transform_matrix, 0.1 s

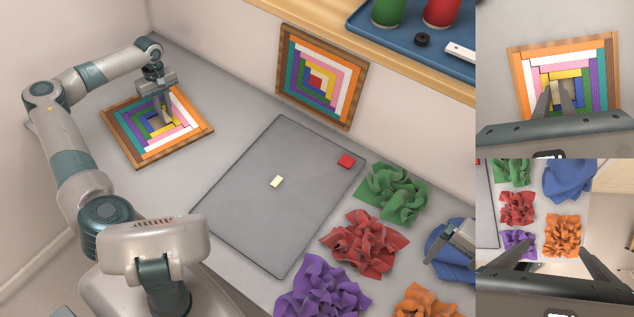R 520 -333 282, 0 0 -100, 0 -100 0, 128. L 507 639 43, -3 -13 -99, -98 21 0, 21. Camera -31 -240 1172, 42 41 -81, 70 -72 -1
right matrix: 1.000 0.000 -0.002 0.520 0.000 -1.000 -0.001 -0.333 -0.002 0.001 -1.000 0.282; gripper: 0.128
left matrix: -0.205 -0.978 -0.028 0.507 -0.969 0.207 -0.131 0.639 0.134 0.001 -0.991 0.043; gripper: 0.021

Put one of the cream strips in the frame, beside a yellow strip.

right matrix: 1.000 0.000 -0.002 0.520 0.000 -1.000 0.000 -0.333 -0.002 0.000 -1.000 0.282
left matrix: -0.209 -0.978 -0.025 0.509 -0.970 0.210 -0.122 0.642 0.125 -0.001 -0.992 0.039; gripper: 0.000
